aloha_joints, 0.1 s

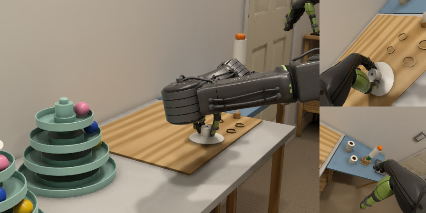R joints 95 63 -57 106 -103 97 -142, 477 -318 294, 0 0 -100, 100 0 0, 96, tips 15 -12 123, 21 106 124, 4 106 125, -13 107 122, -28 104 102. L joints 72 49 -83 124 41 -84 78, 457 158 38, 0 1 -100, -100 -4 0, 28, tips 15 -25 124, 24 -68 125, 6 -67 125, -10 -40 63, -21 -39 58. Torso joints 317. Base. Camera -483 1141 543, 73 -62 -30, -65 -76 1
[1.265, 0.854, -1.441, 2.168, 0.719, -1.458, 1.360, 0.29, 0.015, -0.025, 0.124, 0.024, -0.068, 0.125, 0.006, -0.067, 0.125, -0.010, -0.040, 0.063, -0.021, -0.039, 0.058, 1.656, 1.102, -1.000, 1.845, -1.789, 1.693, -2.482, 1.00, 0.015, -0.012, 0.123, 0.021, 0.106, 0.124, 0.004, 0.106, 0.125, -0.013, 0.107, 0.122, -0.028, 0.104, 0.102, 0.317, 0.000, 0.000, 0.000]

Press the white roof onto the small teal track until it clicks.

[1.297, 0.897, -1.408, 2.181, 0.779, -1.461, 1.318, 0.13, 0.018, -0.058, 0.112, 0.021, -0.050, 0.119, 0.005, -0.050, 0.118, -0.010, -0.040, 0.061, -0.020, -0.039, 0.055, 1.657, 1.103, -1.000, 1.846, -1.789, 1.693, -2.482, 1.00, 0.015, -0.012, 0.123, 0.021, 0.106, 0.124, 0.004, 0.106, 0.125, -0.013, 0.107, 0.122, -0.028, 0.104, 0.102, 0.317, 0.000, 0.000, 0.000]
